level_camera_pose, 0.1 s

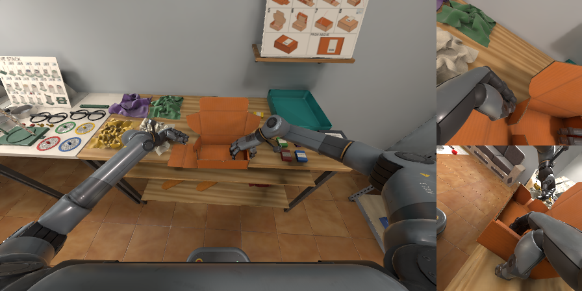R 119 581 419, -4 100 1, -100 -4 1, 67, tips 17 5 123, 27 88 124, 6 89 124, -16 89 121. L -159 517 480, 89 45 4, 22 -35 -91, 0, tips 15 -40 122, 24 -52 125, 6 -51 125, -13 -52 121. Base. Head 0 50. Camera 1398, 0 77 64, 100 0 0
R530645355496600501400496501067t500500500i500500500m500500500r500500500 L460629370589545504522465409000t500500500i500500500m500500500r500500500 B500500500 E500500

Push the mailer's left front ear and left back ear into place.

R530648354498600500400498501070t500501501i500500501m500508501 L466635370589546505523465409000t500499500i500501500
